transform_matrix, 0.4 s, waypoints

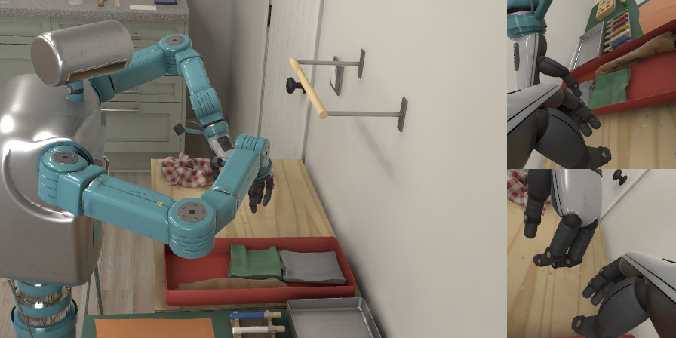R 544 -75 131, 0 0 -100, 53 85 0, 28, tips 15 26 124, 21 68 125, 4 69 125. L 467 0 132, 1 0 -100, -55 83 0, 28, tips 15 -26 124, 21 -68 125, 4 -68 125. Base. Camera 238 -1571 1019, 17 87 -46, 99 -15 8
right matrix: -0.846 0.533 0.000 0.544 0.533 0.846 -0.003 -0.075 -0.002 -0.003 -1.000 0.131; gripper: 0.028; thumb: 0.015 0.026 0.124; index: 0.021 0.068 0.125; middle: 0.004 0.069 0.125
left matrix: -0.833 -0.554 0.006 0.467 -0.554 0.833 -0.001 0.000 -0.005 -0.004 -1.000 0.132; gripper: 0.028; thumb: 0.015 -0.026 0.124; index: 0.021 -0.068 0.125; middle: 0.004 -0.068 0.125
base: 0.000 0.000 0.000

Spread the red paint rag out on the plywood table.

right matrix: -0.598 0.802 0.003 0.506 0.802 0.598 0.001 0.035 -0.001 0.003 -1.000 0.123
left matrix: -0.480 -0.877 -0.002 0.466 -0.877 0.480 0.004 0.146 -0.002 0.003 -1.000 0.125; thumb: 0.015 -0.025 0.124
